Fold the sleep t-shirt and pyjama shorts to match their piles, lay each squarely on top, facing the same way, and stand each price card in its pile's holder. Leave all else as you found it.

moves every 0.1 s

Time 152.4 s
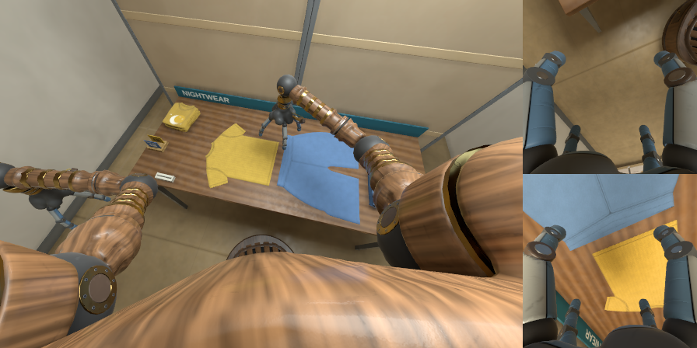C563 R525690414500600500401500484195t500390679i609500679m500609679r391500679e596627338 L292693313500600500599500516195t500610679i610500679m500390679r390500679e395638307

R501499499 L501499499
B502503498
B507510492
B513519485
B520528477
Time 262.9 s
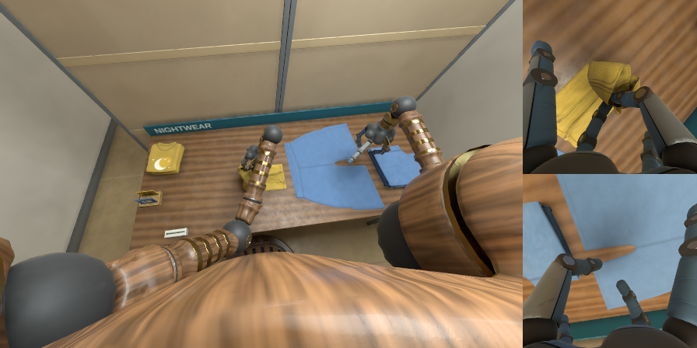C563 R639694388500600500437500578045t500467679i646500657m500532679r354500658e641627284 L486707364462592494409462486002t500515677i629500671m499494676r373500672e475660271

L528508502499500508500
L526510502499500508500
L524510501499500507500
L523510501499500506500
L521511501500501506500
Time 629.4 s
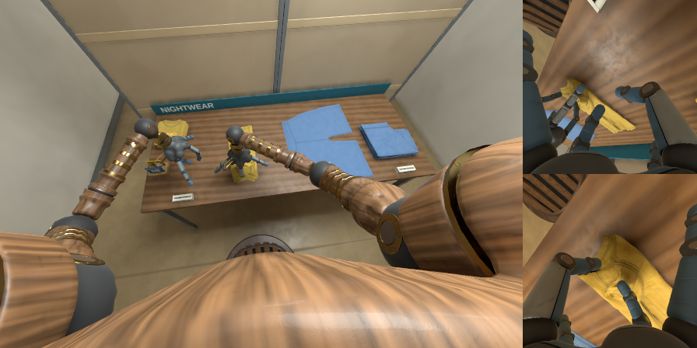C563 R470724373501600491485509598049t500465679i646500657m500534679r355500658e560649326 L407702375533594505407534485035t500527679i646500657m500473679r355500658e360635269

R499500503 B496498500
R500499503 B497499500
B498499500
R500499500
B499500500
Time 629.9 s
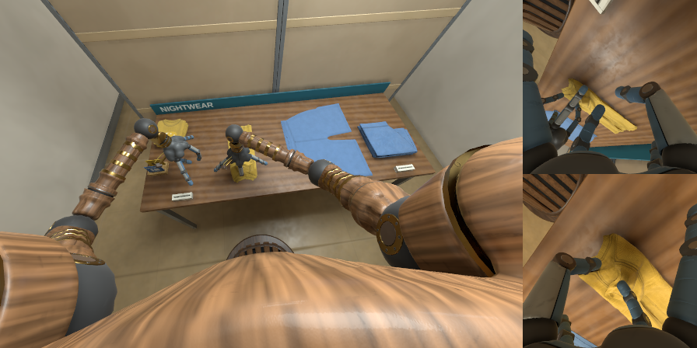C563 R470724374501600491485509598049t500465679i646500657m500534679r355500658e559649327 L407702375533594505407534485035t500527679i646500657m500473679r355500658e360635269

hold
hold
hold
hold
R501500499501500500500
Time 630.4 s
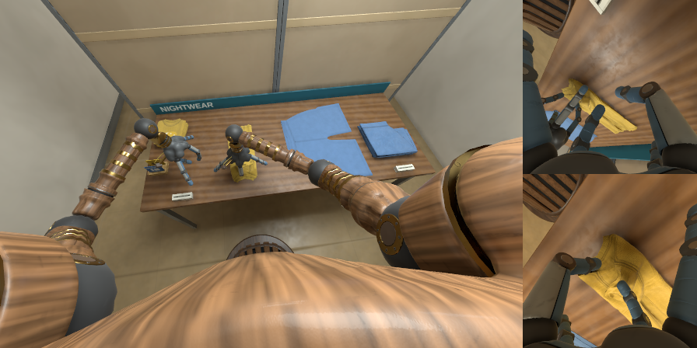C563 R470724374501600492485508598049t500465679i646500657m500534679r355500658e559649327 L407702375533594505407534485035t500527679i646500657m500473679r355500658e360635269

R500501499502500500500
R500503500502500501500
R500504500503500501500
R500506500504500501500
R500508500505499501500
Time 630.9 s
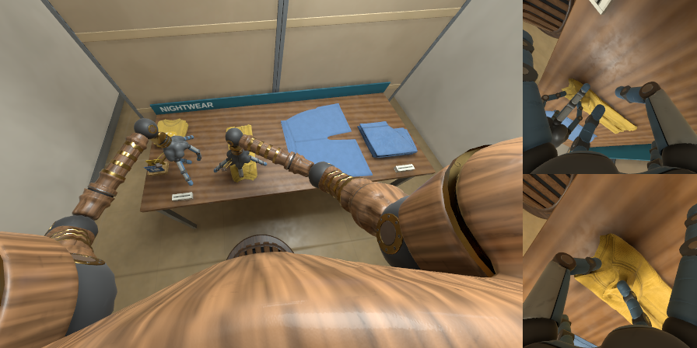C563 R469727375500600497484503599049t500465679i646500657m500534679r355500658e559650325 L407702375533594505407534485035t500527679i646500657m500473679r355500658e360635269

R500510499506499501500
R500512499506500501500
R500512499506500501500
R501511498505500501500
R501510499
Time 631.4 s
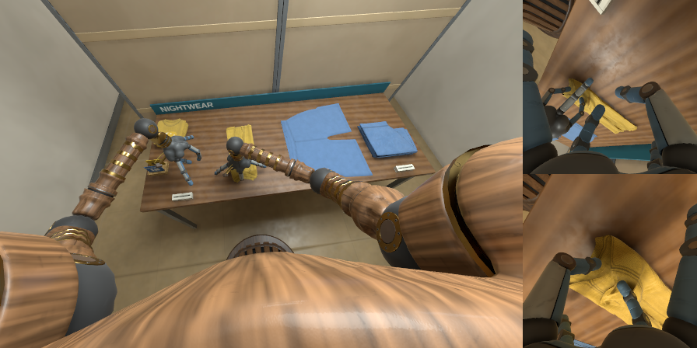C563 R469734375499600507484493598049t500465679i646500657m500534679r355500658e561653320 L407702375533594505407534485035t500527679i646500657m500473679r355500658e360635269

R501508500501500500500
R501507499
R501505499m500501501
R501503499
Rm500503502
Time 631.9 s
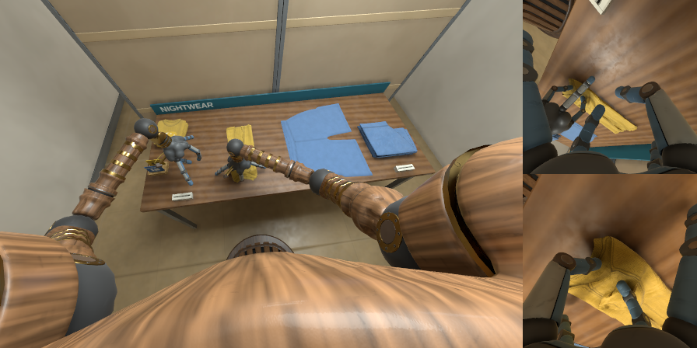C563 R468736376499600508484492598047t500466678i646500657m500533678r355500658e560654320 L407702375533594505407534485035t500527679i646500657m500473679r355500658e360635270

hold
Rt500499501m500504502
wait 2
R502502496m501505502
R503502493
R503502491e502500500
R503502490t500498501m500503502
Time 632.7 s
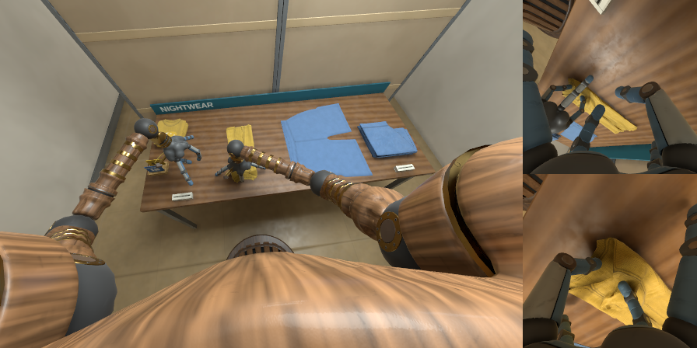C563 R469736374499600508484492598051t500466679i646500657m500537679r355500658e561654318 L407702375533594505407534485035t500527679i646500657m500473679r355500658e360635270

R503502489m500501501
R503502487m500499501
R503502484m500498500
R504502482m500497500
R504503481m500496499
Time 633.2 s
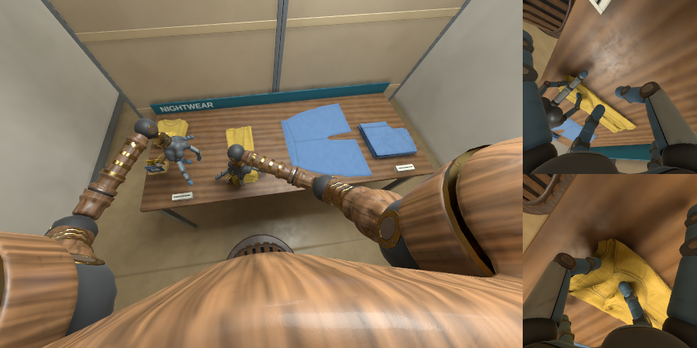C563 R470736368498600508484491598053t500465679i646500657m500538680r355500658e564657314 L407702375533594505407534485035t500527679i646500657m500473679r355500658e360635270

R504502479
R505502478m500496499
R505502476e504506489
R506502475t500498500m499496499
R506502475498500499500
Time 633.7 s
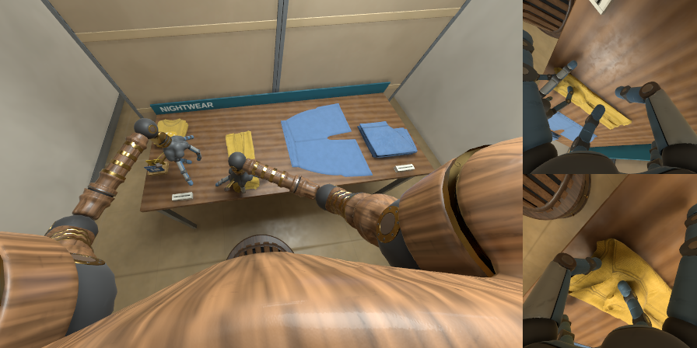C563 R472736356498600508484492598050t500465679i646500657m500535679r355500658e567662305 L407702375533594505407534485035t500527679i646500657m500473679r355500658e360635270

R505502474
R505501474
R505501475
R505501476t500500501e505504489
R505501478t500501500e506502491
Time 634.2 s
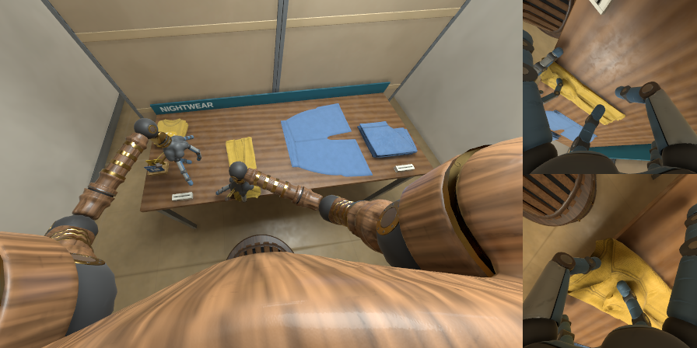C563 R474736344499600507484493598050t500464679i646500657m499534679r355500658e570665296 L407702375533594505407534485035t500527679i646500657m500473679r355500658e360635270

R505501479m501499500e505502492
R505501481m501500500
R505501483
R504501485
R503501486
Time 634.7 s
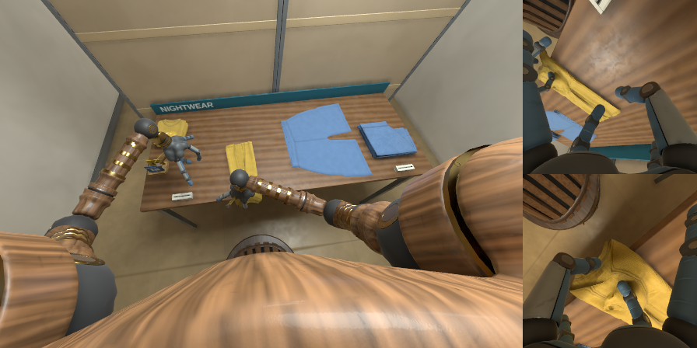C563 R475736335499600507484493598050t500465679i646500657m500534678r355500658e574666292 L407702375533594505407534485035t500527679i646500657m500473679r355500658e360635270

R503501488m500500501
R503501490
R503501491
R502501492
R502501495
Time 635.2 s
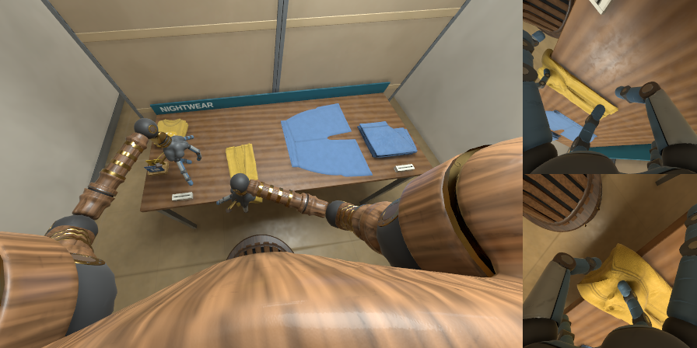C563 R476736330499600507484493598051t500465679i646500657m500536679r355500658e575666291 L407702375533594505407534485035t500527679i646500657m500473679r355500658e360635270

Rm500498500
hold
R501501498
hold
hold
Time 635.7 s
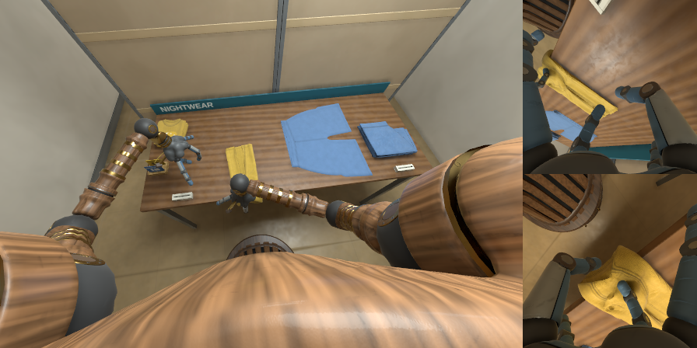C563 R476736330499600507484493598050t500465679i646500657m500535679r355500658e576666291 L407702375533594505407534485035t500527679i646500657m500473679r355500658e360635270

hold
Rm499499499
hold
hold
hold
hold
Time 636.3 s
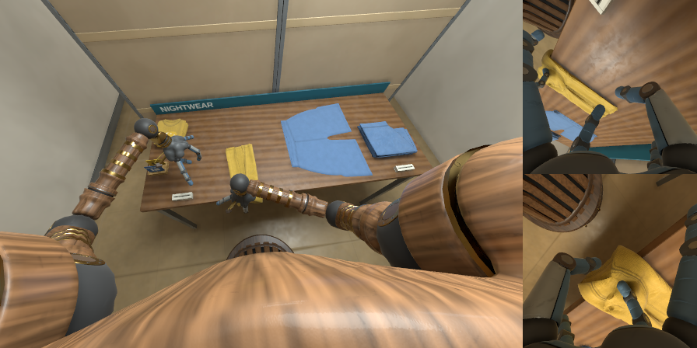C563 R476736330499600507484493598050t500465679i646500657m500534678r355500658e575666291 L407702375533594505407534485035t500527679i646500657m500473679r355500658e360635270

R502500498500500501500t500499500m500501501
R502499497502500501500t500498500m500502501
R502499497503500500500m500502501
R502499497503500500500t500498500m500503500
R502499498504500501500t500498500m500503500
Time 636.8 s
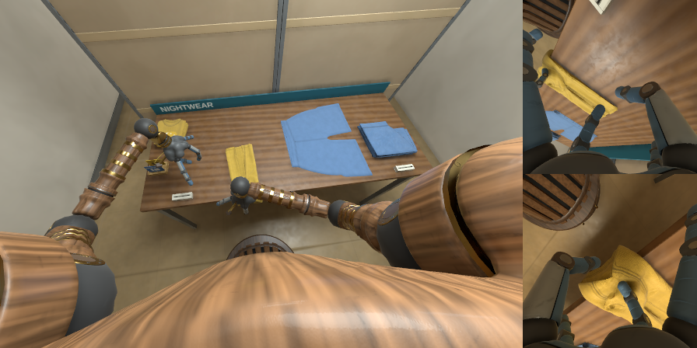C563 R476736329498599512484488598054t500463679i646500657m500537679r355500658e577666292 L407702375533594505407534485035t500527679i646500657m500473679r355500658e360635270

R502499498504500501500m500504500
R502500498505500501500t500498500m500504500
R502500497505500501500t500498500m500505500
R502501497506500501500t500497500m500503500
R502502497507500501500t500497500
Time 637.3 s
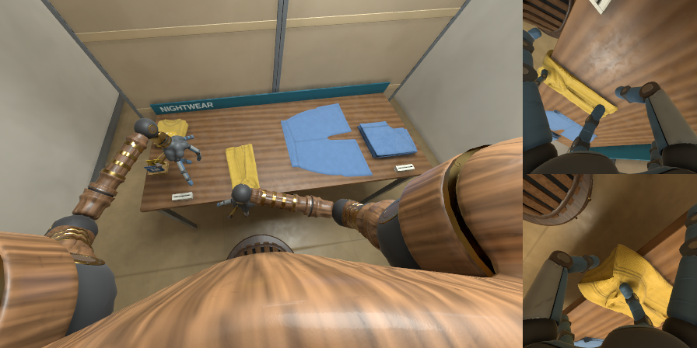C563 R477736329496597522484477596063t500459679i646500657m500542679r355500658e581664293 L407702375533594505407534485035t500527679i646500657m500473679r355500658e360635270

R502502497507500501500t500497500m500502500
R502503497508500501500t500497500m500502500
R502504496509500502500t500496500m500504500
R502504495509500502500t500498500m500502500
R502505496510500502500t500495500m500505500
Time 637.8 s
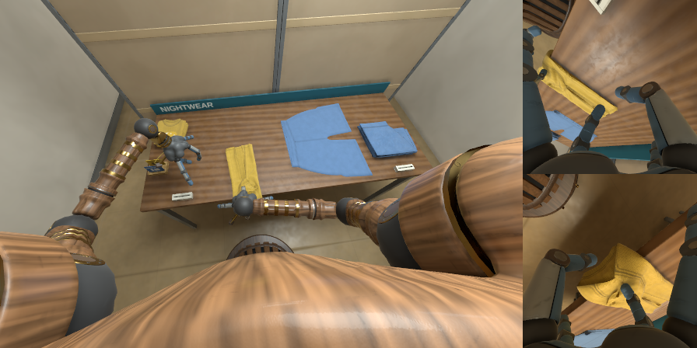C563 R477738327494592538485462591071t500455679i646500657m500545679r355500658e585663294 L407702375533594505407534485035t500527679i646500657m500473679r355500658e360635270

R502506496510499502500t500498500m500503500
R502506497511499502500t500494500m500506500
R501506498512500502500t500498500m500503500
R501506498512500502500t500496500m500505500
R502506498512500502500m500502500
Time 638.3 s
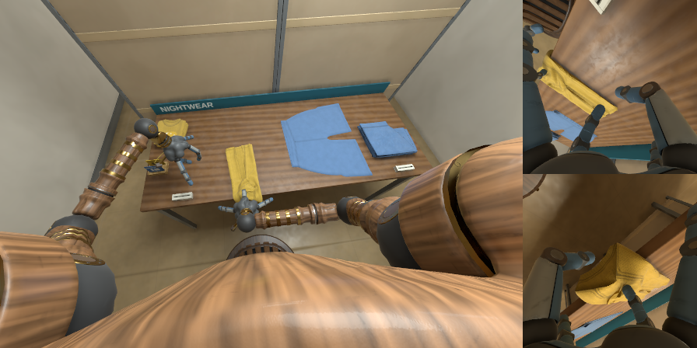C563 R477741327491582557487442581082t500449679i646500657m500551679r355500658e586663295 L407702375533594505407534485035t500527679i646500657m500473679r355500658e360635270

R502507499512500502500t500496500m500504500
R501507500513500502500t500498500m500502500
R501507501513500502500t500497500m500503500e492501503
R502506501513500502500m500503500e490499509
R502506501513500502500t500497500m500503500e490500506
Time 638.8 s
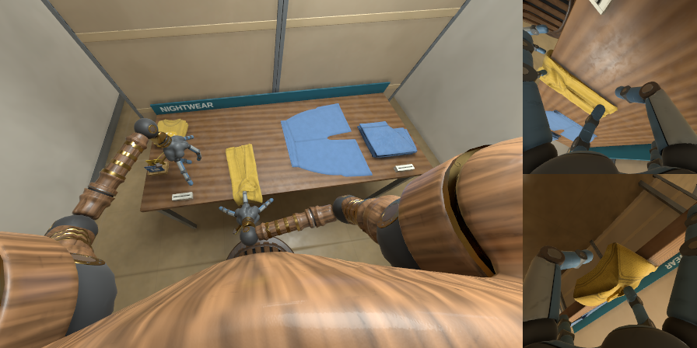C563 R478745329488565575489424564090t500445679i646500657m500555679r355500658e582663296 L407702375533594505407534485035t500527679i646500657m500473679r355500658e360635270

R502506501512500502500
R501505501512500502500
R501503501512500502500
R501503501511500502500
R501503502511500502500t500501500
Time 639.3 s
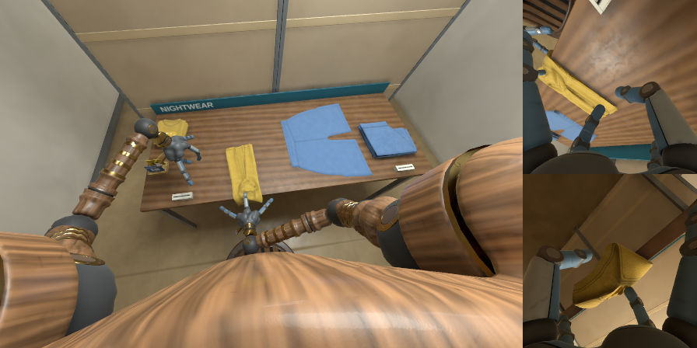C563 R478747331486546588493411545093t500443679i646500657m500556679r355500658e577665294 L407702375533594505407534485035t500527679i646500657m500473679r355500658e360635270

R501503503510499502500
R500503502509499502500
R500503503509500502500
R501502503509501501500m500499500
R501502502507500501500
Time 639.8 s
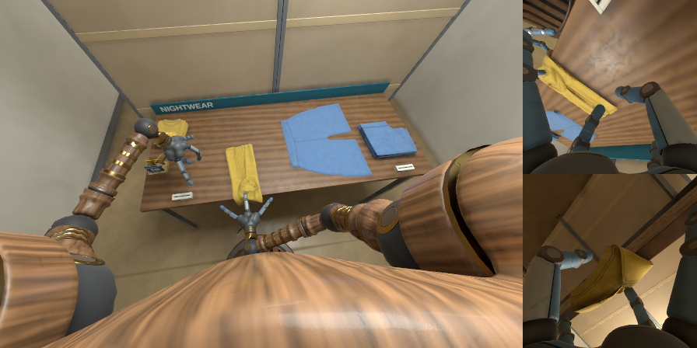C563 R477748333485529594495404529092t500444679i646500657m500556679r355500658e571667289 L407702375533594505407534485035t500527679i646500657m500473679r355500658e360635270

R500502502506500501500
R500501502506500501500
R500501501506500501500
R501501502505500501500
R501500501504500501500
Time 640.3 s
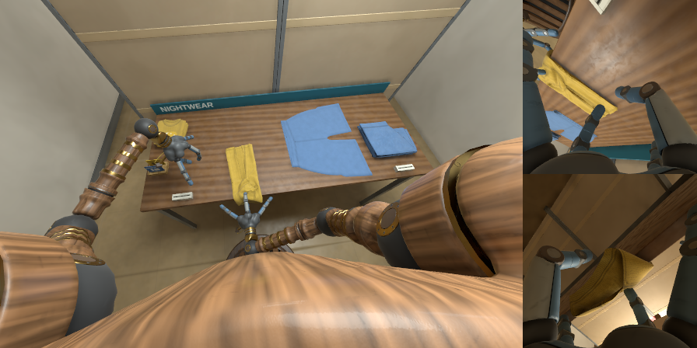C563 R477748334484519597497402519092t500444679i646500657m500556679r355500658e566669286 L407702375533594505407534485035t500527679i646500657m500473679r355500658e360635270

R501500500504500501500
R501500501504500501500t500501500m500499500
R501501502504500500500
R500500501503500500500
hold
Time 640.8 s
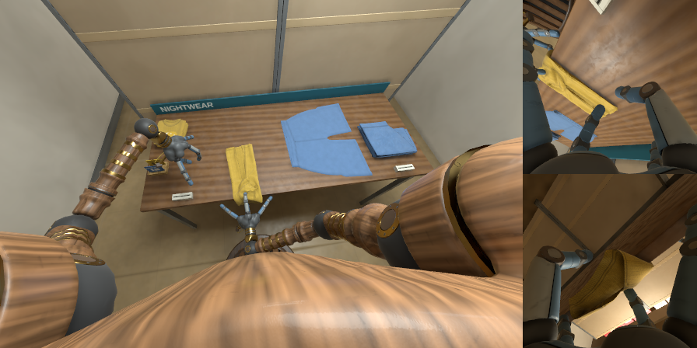C563 R477748335484512598498401512090t500445679i646500657m500555679r355500658e563670283 L407702375533594505407534485035t500527679i646500657m500473679r355500658e360635270

hold
hold
R502498500501500500500t500503499m500497499
R502497500502500501500t500509497i496500504m500488497r502500502
R502496500502500501500t500505500i500500501m500496500r499500499
R503496500t500506499i497500503m500491498r501500501
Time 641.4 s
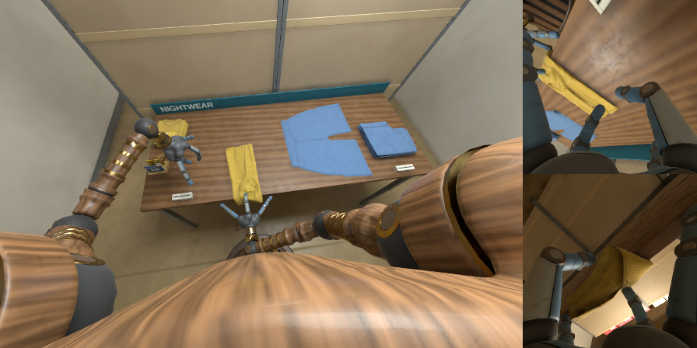C563 R477747335484510598498401510077t500451678i645500659m500548678r355500659e563670283 L407702375533594505407534485035t500527679i646500657m500473679r355500658e360635270

R503496500501500500500t500498502i501500499m500502502r498500498
R503497500t500503501m500498501
R503497499501500500500t500505499i501500499m500494499r500500499
R502497499t500502500i502500498m500499500r498500498
R501497498t500501500m500499500
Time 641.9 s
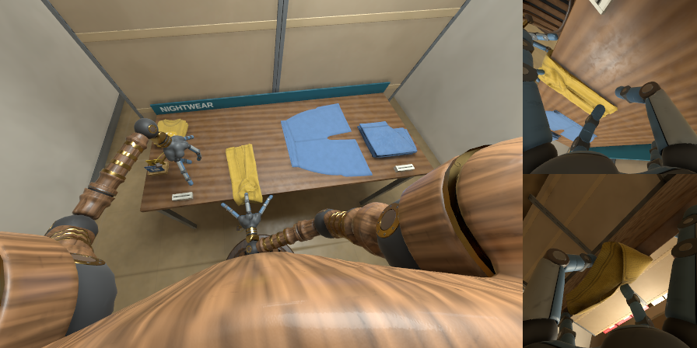C563 R478746335484509598498400509070t500455678i643500660m500544678r358500661e564670284 L407702375533594505407534485035t500527679i646500657m500473679r355500658e360635270

R502497498t500508498i499500500m500490497r499500499
R502497496t500519493i497500502m500474490r502500502
R502498495t500528487i494500505m500461481r506500505
R502498494499500500500t500523489i495500504m500469484r507500505
R502498493t500512496i495500503m500483493r508500506
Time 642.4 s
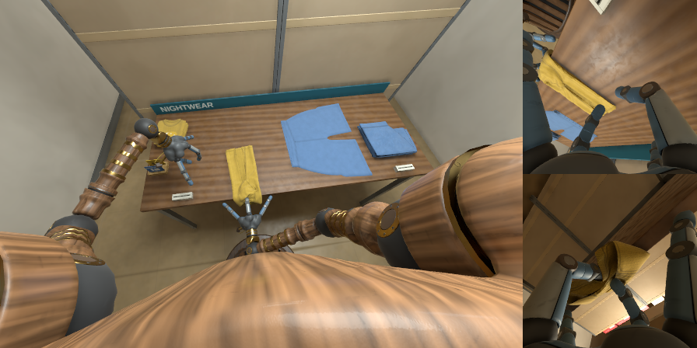C563 R479745333484510598498401510006t500484666i634500667m500510663r365500666e565669285 L407702376533594505407534485035t500527679i646500657m500473679r355500658e360635270

R502498494499500500500t500500504i495500503m500498503r507500505
R502497494499500500500t500495506i498500501m500508508r507500505
R502497494499500500500t500493505i503500498m500512509r501500500
R501497494t500493504i510500493m500515509r491500493
R501497495t500487506i516500488m500519509
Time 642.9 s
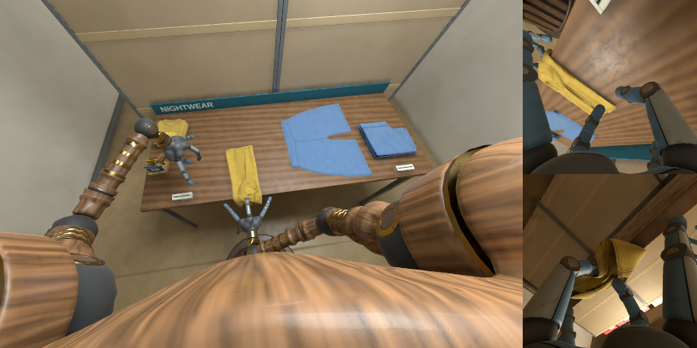C563 R479743330484512598498401511026t500476674i630500671m500522674r366500667e567669286 L407702375533594505407534485035t500527679i646500657m500473679r355500658e360635270

R502497495499500500500t500495505m500510507r487500490
R502498495t500458509i513500489m500494498r493500494
R501498496t500477502i505500496m500472495r499500499
R501497497t500488500i505500496m500480497r501500500
R501497496500500500500t500524496i508500493m500507503r496500497e499498506
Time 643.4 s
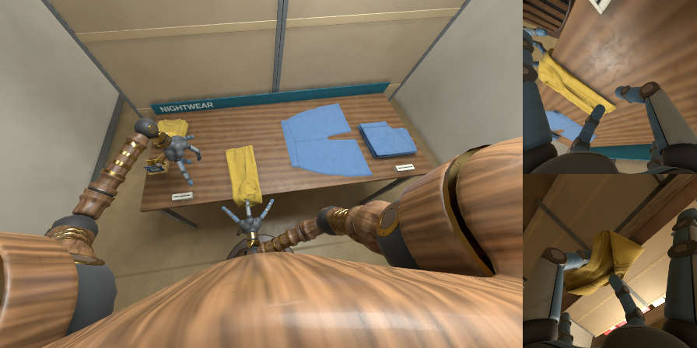C563 R479742328484513598498401513041t500449681i639500664m500509675r359500661e567669287 L407702376533594505407534485035t500527679i646500657m500473679r355500658e360635270

R502497496t500518498e498498507
R501497497499500500500t500516498m500514503e499498506
R501497497t500507499e499499505
R501497497t500508500m500498501e499499505
R502497497t500505500e498499505
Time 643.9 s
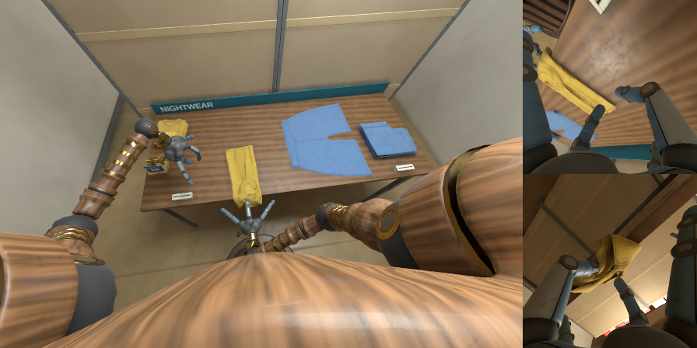C563 R480741326484514598497401514033t500472679i643500660m500524679r354500658e567668290 L407702375533594505407534485035t500527679i646500657m500473679r355500658e360635270

R502497497499500500500t500505500m500495500e499498505
R501498497t500505500e499498504
R501498498t500505500m500496500e498499503
R501498498t500505500m500497500e498500502
R501498499t500505500m500496500e499500502
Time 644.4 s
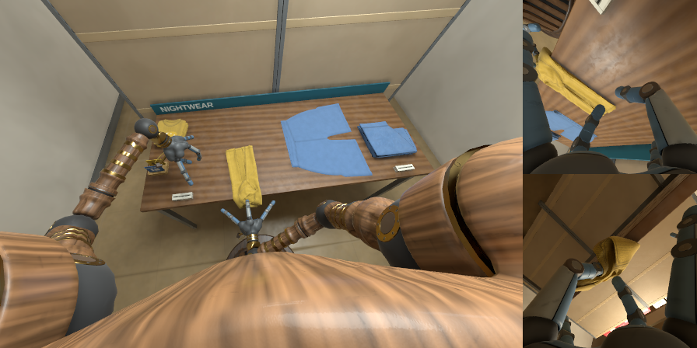C563 R480740325484515597497401515020t500479679i643500660m500519679r354500658e566667292 L407702375533594505407534485035t500527679i646500657m500473679r355500658e360635270

R501498499t500505500
R501498499t500503498m500494497
Rt500510494i499500500m500484491r503500503
Rt500501500i504500496m500500501r500500499
Ri504500497m500502503r499500499
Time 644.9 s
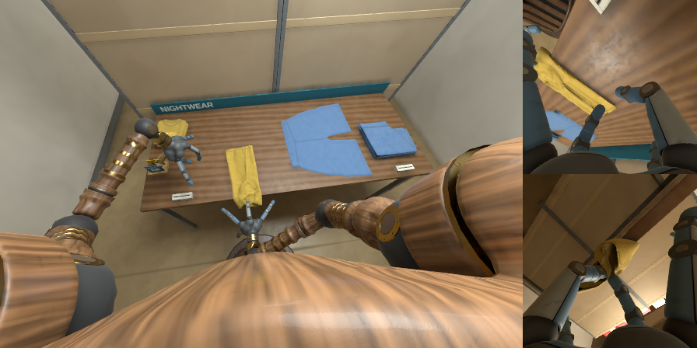C563 R480740325484515597497401515005t500486677i641500662m500510676r356500659e566667293 L407702375533594505407534485035t500527679i646500657m500473679r355500658e360635270

R501499499t500499503
Rt500508496i502500498m500488493r502500502
R501499499t500518489i496500504m500473482r507500506
Rt500501501i501500499m500500501r500500499
Rt500501500i501500499m500498499r499500499
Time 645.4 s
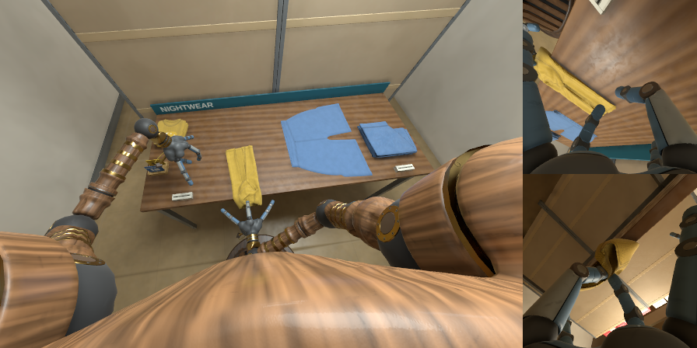C563 R480740325484515597497401515001t500488677i643500660m500509677r358500660e566667293 L407702375533594505407534485035t500527679i646500657m500473679r355500658e360635270

R501499499t500510494i497500502m500484490r502500502
R501499499498500500500t500522485i492500506m500469476r506500505e499498505
R501499499497500500500t500525482m500465471r508500506e499497508
Ri492500506r508500506e499499505
Rt500524483i492500505r508500506
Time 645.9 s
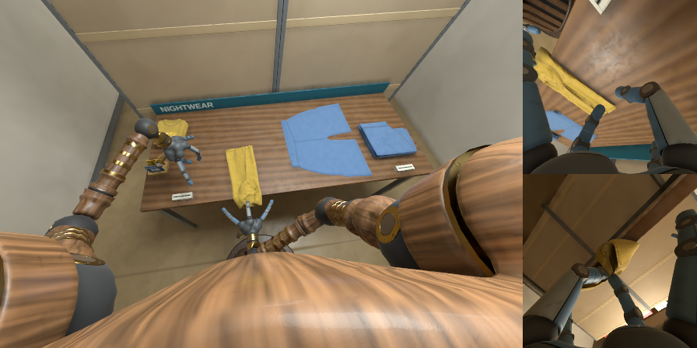C563 R480740325484518597497402517000t500490677i635500666m500509676r365500666e566666295 L407702375533594505407534485035t500527679i646500657m500473679r355500658e360635270

Ri492500505r508500505
Ri492500505r508500505
Ri492500505r508500505
Ri492500505r508500505
Ri491500504r508500504
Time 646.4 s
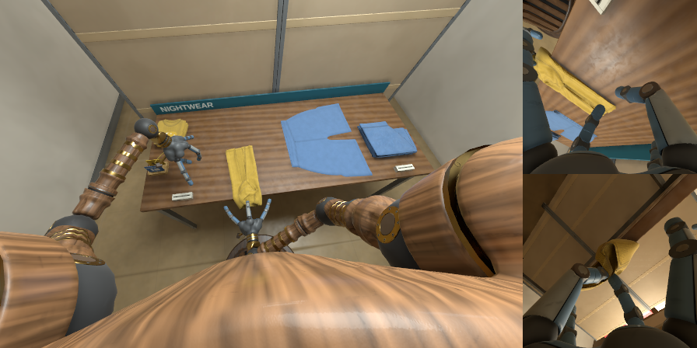C563 R480740325484518597497402517000t500490677i623500673m500509677r377500674e566666295 L407702375533594505407534485035t500527679i646500657m500473679r355500658e360635270

Ri492500504
Ri494500503r504500502
Rr504500502
R501499499
R501496499498500499500e500498507
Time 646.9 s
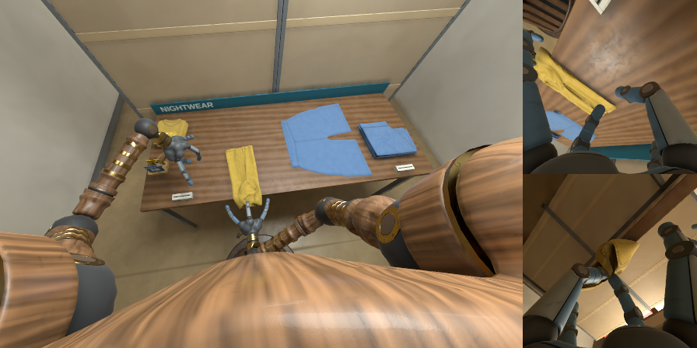C563 R480739325484518597497402518000t500490677i616500677m500509677r384500677e566666295 L407702375533594505407534485035t500527679i646500657m500473679r355500658e360635270

R501493500497500499500r501500500e501495513
R501492501496500500500e501494515
R501491501496501500500e502494515
R500490500495501499500e503494514
R500489500494500499500e504493514
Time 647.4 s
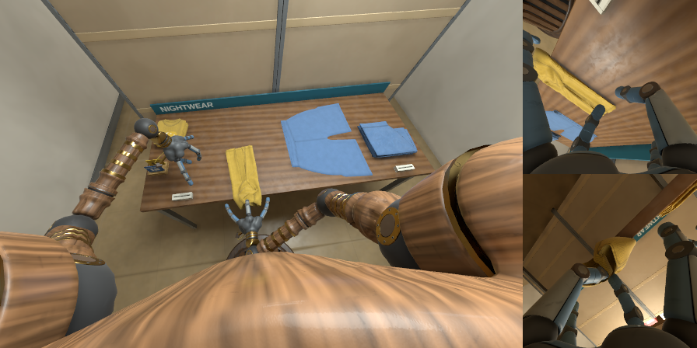C563 R480735325485527595495404527000t500490677i616500677m500509676r385500677e568663303 L407702375533594505407534485035t500527679i646500657m500473679r355500658e360635270

R501488501494500499500
R501488502493500499500
R500487502492500499500
R500485504491500499500
R500485505490500498500
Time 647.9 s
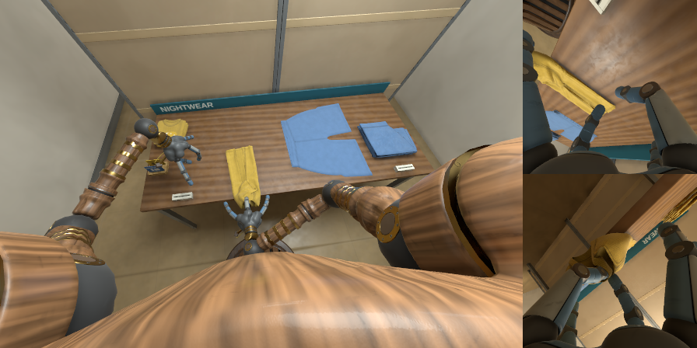C563 R480728327485543589493409542000t500490677i616500677m500509676r385500677e573659310 L407702375533594505407534485035t500527679i646500657m500473679r355500658e360635270

R501485506490500498500
R500484507489500498500m500465472
R499483509488501498500
R499484510486500498500
R499484512486500498500
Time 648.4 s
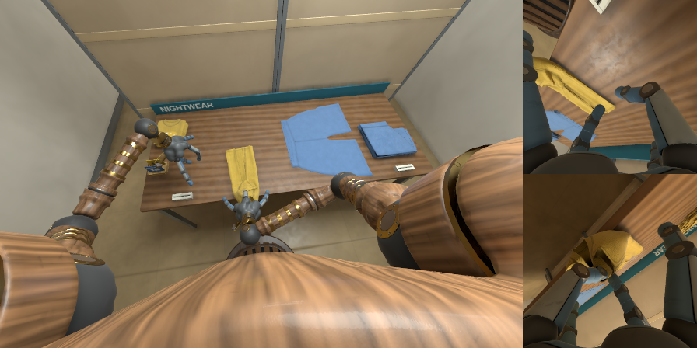C563 R479721332488563576489423562000t500489677i616500677m500508676r385500677e580653316 L407702375533594505407534485035t500527679i646500657m500473679r355500658e360635270

R499484513486500498500
R498485513485500498500
R498486514485500498500
R498486515485500498500
R498488516486500498500e502494507
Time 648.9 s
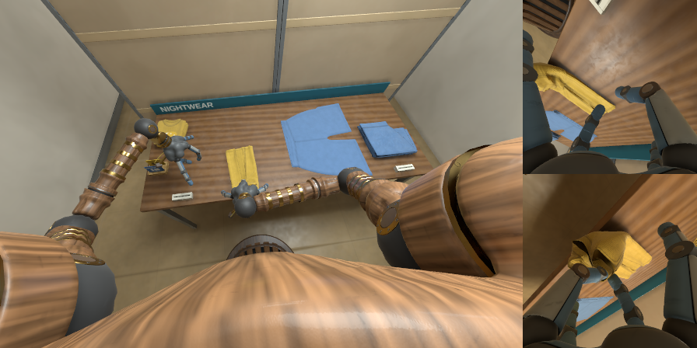C563 R477714339491583555486444582000t500489677i616500677m500508676r385500677e586650319 L407702375533594505407534485035t500527679i646500657m500473679r355500658e360635270

R498489516486500498500e499495508
R498491516486500498500
R498493515487500498500
R498494514488500498500
R499494513489500498500
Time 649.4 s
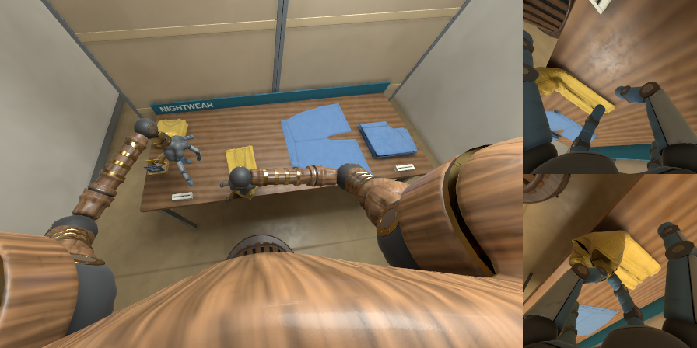C563 R476710347495594533484467593000t500489677i616500677m500508676r385500677e584648322 L407702375533594505407534485035t500527679i646500657m500473679r355500658e360635270

R499495513489500499500t500525482
R499496512490500499500
R499497511492500499500
R499497510493500499500
R499497509494500499500
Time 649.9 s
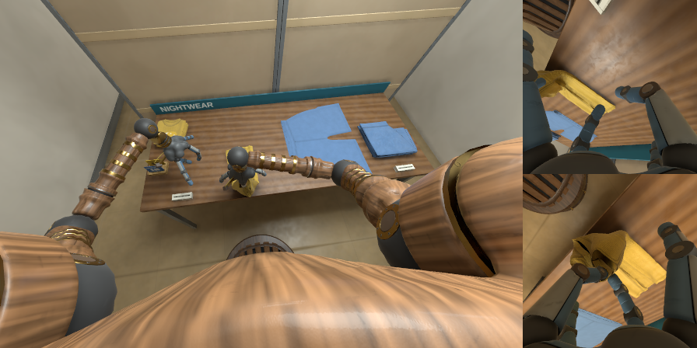C563 R475708352497599516484484597000t500489677i616500677m500507676r385500677e580647325 L407702375533594505407534485035t500527679i646500657m500473679r355500658e360635269

R499498508494500499500
R500499507495501499500
R500499506496500500500e495494508
R501498505496500500500
R501498505496500500500
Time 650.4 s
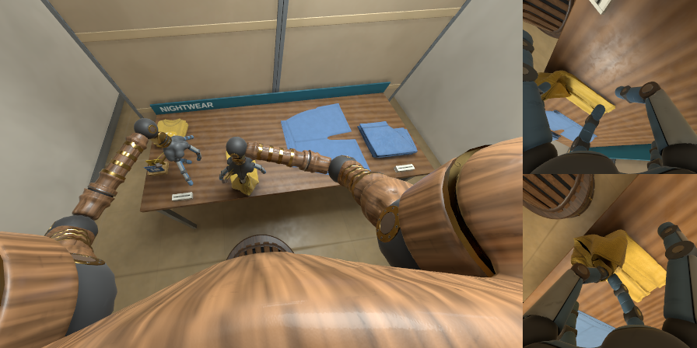C563 R474708356499600507484493598000t500489677i616500677m500507676r385500677e577644329 L407702375533594505407534485035t500527679i646500657m500473679r355500658e360635269

hold
hold
hold
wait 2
R502500499500500499500
hold
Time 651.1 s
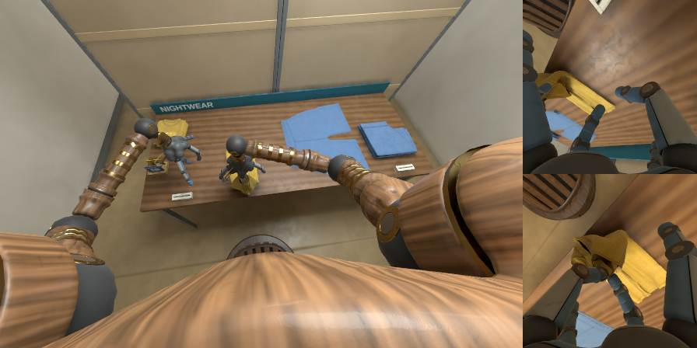C563 R474708356499600506484494598000t500489678i616500677m500507676r385500677e576644329 L407702375533594505407534485035t500527679i646500657m500473679r355500658e360635269

hold
hold
hold
B501500500
B507500500
R501500500 B516500500
